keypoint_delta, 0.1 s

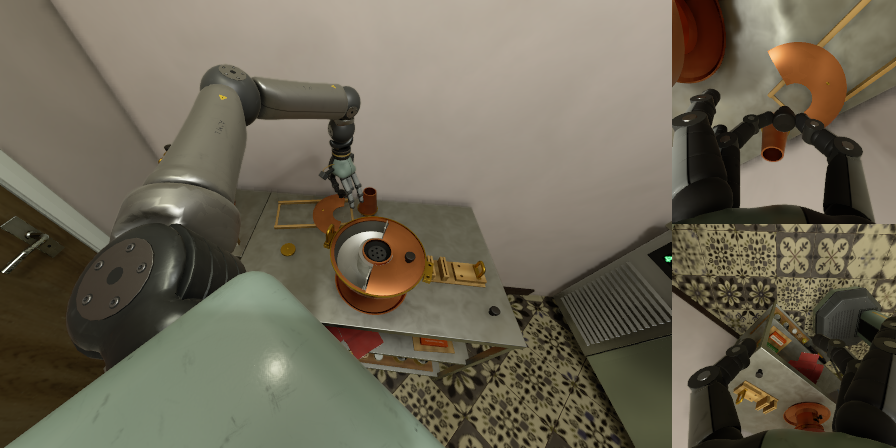R 594 514 -12, 0 100 1, -72 0 -69, 66, tips 0 -42 145, 23 103 129, 0 41 147, -23 102 130. L 17 536 626, 1 100 -1, -69 1 72, 21, tips 0 21 144, 23 -77 145, 0 -18 146, -23 -78 145. Base. Head 43 49. Camera 728, 0 75 66, 100 0 0

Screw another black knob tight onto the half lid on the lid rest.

R500500500504501504497500498t500499500i500499500m500501500r500500500 L470536528507500490491500515t500486494i500500500m500521492r500500500 B500500500
